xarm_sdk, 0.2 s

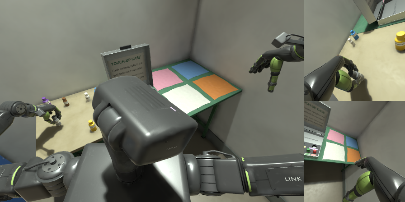R 314 -449 1198, 0 0 -100, 100 0 0, 96, tips 15 -12 123, 21 106 124, 4 106 125, -13 107 122, -28 104 102. L 388 490 874, 1 0 -100, -98 20 -1, 18, tips 15 -30 124, 24 -64 125, 6 -62 125, -10 -42 56, -22 -41 51. Base. Camera -129 -58 1497, 73 1 -68, 1 -100 -1
right.set_servo_cartesian([313.5, -449.3, 1198.0, 180.0, 0.0, 90.0])
right.set_gripper_position(850)
right.move_thumb(14.9, -12.0, 123.1)
right.move_index(21.1, 105.6, 124.2)
right.move_middle(3.9, 106.3, 125.3)
right.move_ring(-12.6, 106.7, 121.6)
right.move_little(-28.2, 104.4, 102.2)
left.set_servo_cartesian([388.5, 490.1, 874.2, -179.7, 0.3, -101.5])
left.set_gripper_position(161)
left.move_thumb(15.3, -30.1, 124.4)
left.move_index(24.2, -64.5, 125.2)
left.move_middle(5.8, -62.0, 125.4)
left.move_ring(-9.8, -42.0, 56.2)
left.move_little(-22.0, -41.5, 50.9)
base.move(0.0, 0.0, 0.0)

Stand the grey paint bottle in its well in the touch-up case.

right.set_servo_cartesian([313.4, -449.4, 1197.9, 180.0, -0.1, 90.0])
left.set_servo_cartesian([388.7, 490.3, 901.8, -179.7, 0.3, -101.5])
left.set_gripper_position(28)
left.move_thumb(16.3, -44.1, 120.3)
left.move_index(23.1, -57.6, 123.2)
left.move_middle(5.8, -55.0, 122.4)
left.move_ring(-9.9, -42.6, 55.6)
left.move_little(-21.5, -41.3, 50.7)
